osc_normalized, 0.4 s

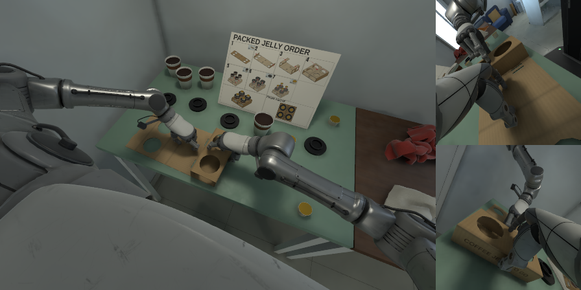R 431 197 52, -2 39 -92, -5 92 39, 49, tips 11 6 134, 16 95 136, 7 47 80, -11 44 71. L 422 346 7, 0 -1 -100, -5 100 -1, 29, tips 15 -20 122, 16 -83 123, 7 -47 81, -11 -43 71. Base. Head 28 57. Camera 114 34 667, 48 26 -84, 47 -88 0

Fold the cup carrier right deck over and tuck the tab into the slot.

[0.000, 0.003, -0.020, 0.000, 0.000, 0.000, 0.35, 0.000, 0.007, -0.004, 0.000, 0.000, 0.000, 0.000, 0.000, 0.000, 0.000, 0.000, 0.000, 0.000, 0.000, 0.000, 0.000, 0.000, 0.000, 0.38, 0.000, 0.000, 0.000, 0.007, 0.002, -0.006, 0.000, 0.000, 0.000, 0.000, 0.000, 0.000, 0.000, 0.000, 0.000, 0.000, 0.000]
